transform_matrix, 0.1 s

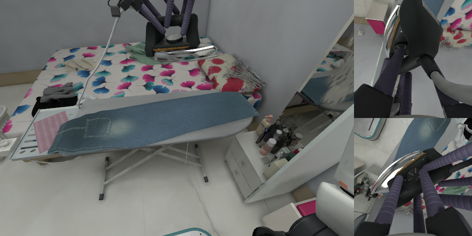R 624 -131 1151, 13 20 -97, 10 97 21, 44. L 667 -107 1155, 0 -65 -76, 95 25 -21, 58. Camera 135 -19 1304, 66 -15 -74, -22 -98 0
right matrix: -0.986 0.104 0.133 0.624 0.129 0.972 0.196 -0.131 -0.109 0.210 -0.972 1.151; gripper: 0.044
left matrix: -0.326 0.945 -0.003 0.667 0.720 0.246 -0.649 -0.107 -0.613 -0.214 -0.761 1.155; gripper: 0.058

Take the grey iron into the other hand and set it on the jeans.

right matrix: -0.984 0.103 0.143 0.623 0.131 0.970 0.204 -0.132 -0.118 0.219 -0.969 1.156; gripper: 0.035
left matrix: -0.327 0.945 -0.003 0.667 0.721 0.247 -0.647 -0.096 -0.611 -0.214 -0.762 1.166
